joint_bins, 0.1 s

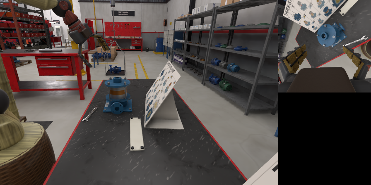R joints -31 -29 24 109 -1 43 76, 441 246 307, 47 27 -84, -56 -64 -53, 132. Torso joints 48. Camera 552 -614 435, 11 93 -36, 99 -12 1

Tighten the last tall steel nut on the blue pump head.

done
